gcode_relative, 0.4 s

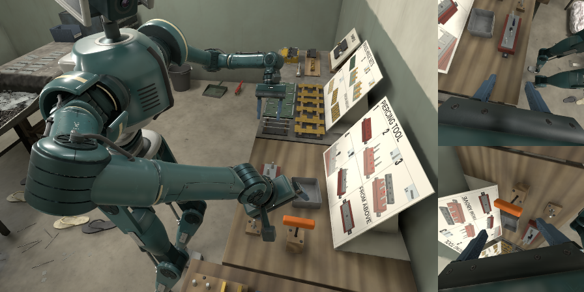R 509 -186 998, 37 48 -80, -80 -28 -54, 104. L 419 259 970, 1 -57 -82, -100 -1 -1, 62. Base. Camera 498 -650 1548, -23 75 -62, 97 25 -6

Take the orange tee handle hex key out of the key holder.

T1 G91 G1 X27.6 Y5.0 Z-2.1 A-18.8 B16.6 C-17.1 S103.8
